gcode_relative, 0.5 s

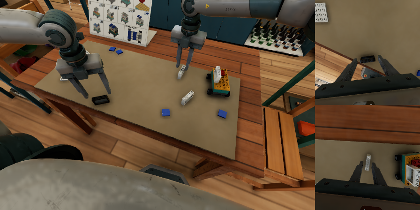R 648 43 73, 0 0 -100, -19 -98 0, 34. L 391 355 72, 0 0 -100, 50 -86 0, 81. Base. Camera 122 21 514, 52 15 -84, 27 -96 0

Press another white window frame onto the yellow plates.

T1 G91 G1 X-0.2 Y-0.1 Z-17.9
